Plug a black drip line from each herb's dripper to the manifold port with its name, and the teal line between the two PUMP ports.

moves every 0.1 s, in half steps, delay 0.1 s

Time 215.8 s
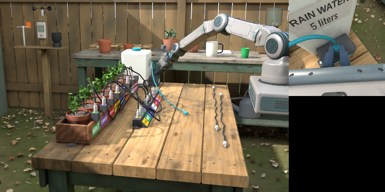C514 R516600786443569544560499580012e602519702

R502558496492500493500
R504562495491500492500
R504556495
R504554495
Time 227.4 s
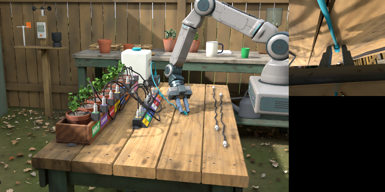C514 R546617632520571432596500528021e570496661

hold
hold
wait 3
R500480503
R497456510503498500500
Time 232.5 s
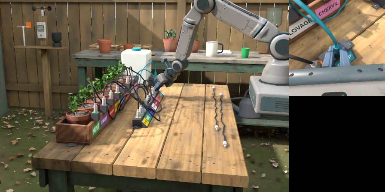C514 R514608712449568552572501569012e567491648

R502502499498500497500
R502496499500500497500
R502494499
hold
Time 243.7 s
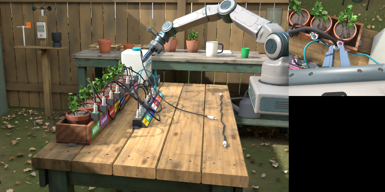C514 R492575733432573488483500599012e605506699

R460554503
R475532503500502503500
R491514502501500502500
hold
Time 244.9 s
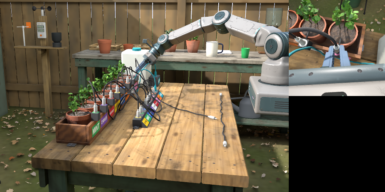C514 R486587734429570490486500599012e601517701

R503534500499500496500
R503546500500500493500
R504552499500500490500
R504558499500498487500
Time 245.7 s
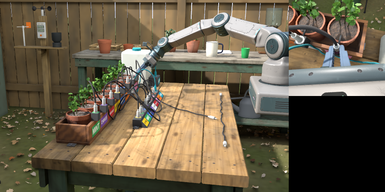C514 R486591735430571490485500599012e599519700

R499496498500500500500
R499488498498500501500
R499486498
R499486498500500503500
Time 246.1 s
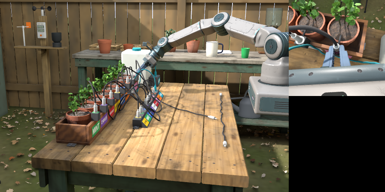C514 R486591735430571489486501599012e600518701

hold
hold
R500492500501500504511
R500496500
R500498500500500503500
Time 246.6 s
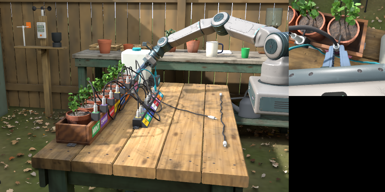C514 R486590735430570490486500599023e600518701

hold
R500506500
hold
hold
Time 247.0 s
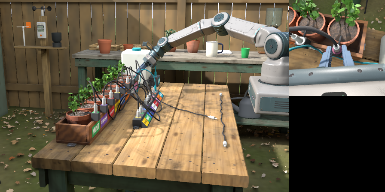C514 R486590734429570489485501599023e600519701

hold
hold
R514486502
R530468503
R548442497
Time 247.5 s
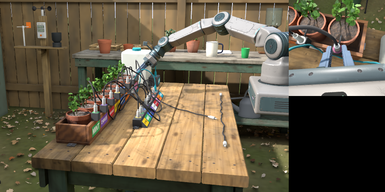C514 R489588735429570489485500599023e603515702

R556428485502502499500
R559428459502508496500
R556444431501516492500
R556468411501524484500
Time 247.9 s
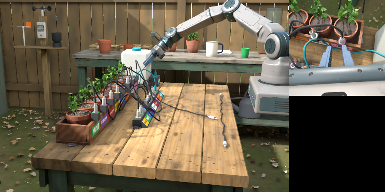C514 R499575729430571493490500599023e612501701

R558488404499528478500
R562498402498530474500
R563502404497532472500
R561500405497530472500
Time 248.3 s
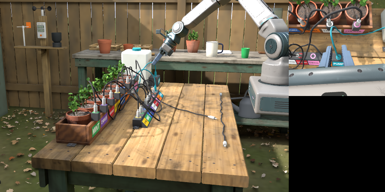C514 R512573710442581506510500600023e612475684

R560498403494528472500
R560498406493528470500
R560498406489528468500
R557500405488526467500
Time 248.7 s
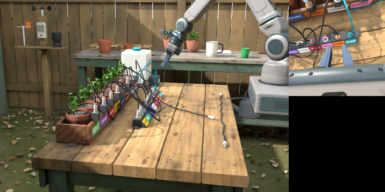C514 R526573688463592512533500595023e604458652

R556500408488524467500
R555500409486522468500
R555500409483520468500
R554500412482518466500
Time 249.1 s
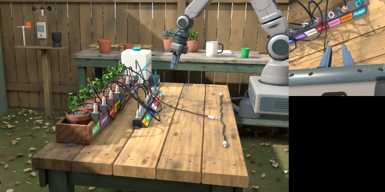C514 R536572672483598509546500589023e603454640

R551500415481518467500
R551502415481518467500
R551506417478516467500
R546522424476514468500
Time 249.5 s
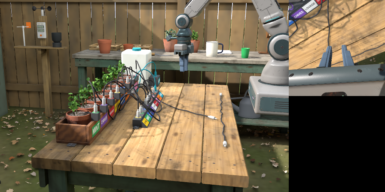C514 R549573653508599494559500581023e603453634

R542540432475514469500
R536554441475514469500e447536529
R532562449473512470500
R528564454474512472500
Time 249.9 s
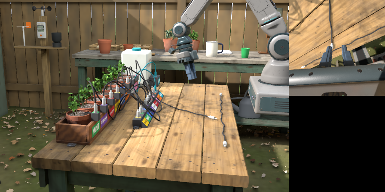C514 R556581641526594478566500576023e596457636

R528566454474512472500
R528564454473512473500
R529566456471510474500
R531570457475508476500
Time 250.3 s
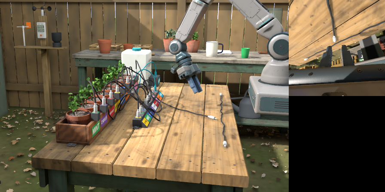C514 R562594632541581458571500570023e583470644

R529574456481506482500
R524562465490504490500
R517544480496500498500
R508522491
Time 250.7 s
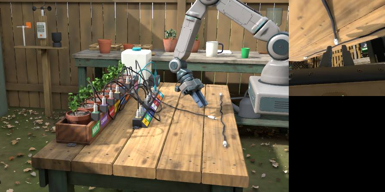C514 R568609624548571448574500568023e572486651

hold
hold
hold
R510506487500502500500
R523514473
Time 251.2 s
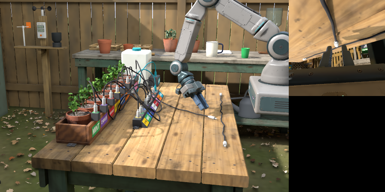C514 R568610623548571448574500568023e571486651

R531522462500502500500
R530528463500502500500
R521530472
R514526485
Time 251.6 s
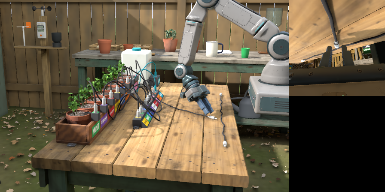C514 R573614617547571447575500567023e570488650

R507514492
hold
R500500500
R498500501500500500477
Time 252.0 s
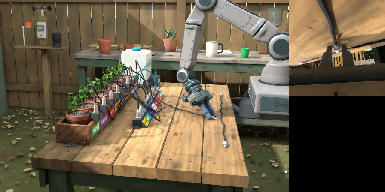C514 R575617615547571447575500567023e568491650

hold
hold
hold
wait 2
R500480503
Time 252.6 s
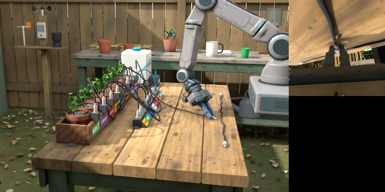C514 R575617615547571447575500567012e568491650

R495458506501500502500
R485434516509498508500
R475420526515494514500
R466418535521490522500
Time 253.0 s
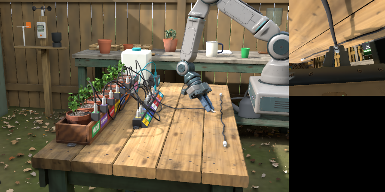C514 R572605618544576452574500568012e576478646

R461428541525488524500
R453448550527486527500
R447466557527486527500
R444482562526488528500
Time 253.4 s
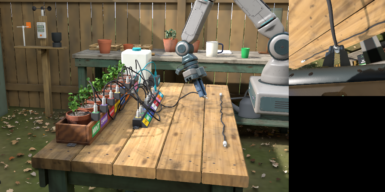C514 R563594628532590471567500574012e587464638

R442490563524488529500
R442494563525486531500
R445494563525486531500
R446492562525488531500
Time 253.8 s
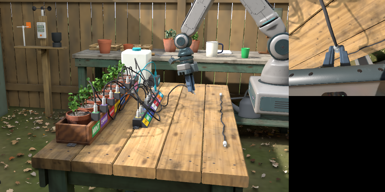C514 R551592640513599489560501580012e590461635

R446494562524488532500
R445494561521488532500
R445494561521488532500
R446494562521488535500
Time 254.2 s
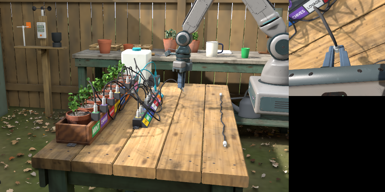C514 R540591653491600505553500585012e591460634

R448496561521488535500
R449496563521488535500
R449496563518488534500
R450498560516488535500
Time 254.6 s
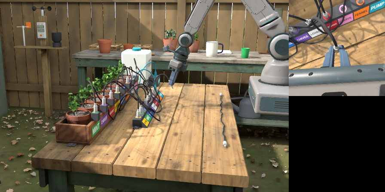C514 R530590664470594516546500589012e591460636

R451500561516488535500
R450504560516486535500
R450514557516488535500
R449534548514490532500
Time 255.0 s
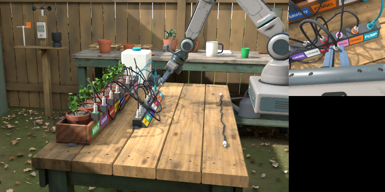C514 R520590677446581522537500593012e590464645

R447554532509492526500
R454552519505494516500
R467538509
R485518504
